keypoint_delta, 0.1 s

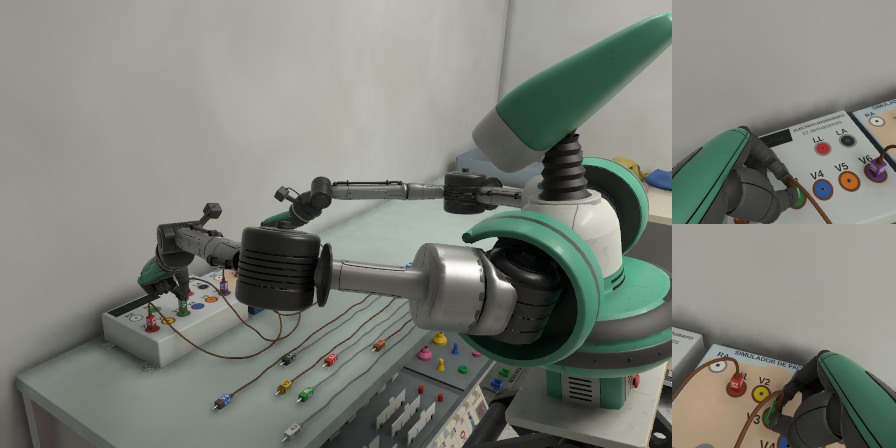R -164 542 1251, -27 93 -25, -70 -1 71, 0, tips 16 36 124, 17 58 125, 7 45 62, -10 43 56, -22 42 51. L -304 513 994, 18 92 34, 87 1 -49, 0, tips 15 -38 125, 16 -55 126, 7 -43 66, -10 -41 59, -22 -41 53. Base. Camera 1419, 1 34 94, 100 -2 0

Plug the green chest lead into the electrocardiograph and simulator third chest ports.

R499505500501500500501500499t504531485i505469484m500500500r500500500l500500500 L499503502501501499501501499t501490497i502510497m500499498r500499498l500499498 B500500500
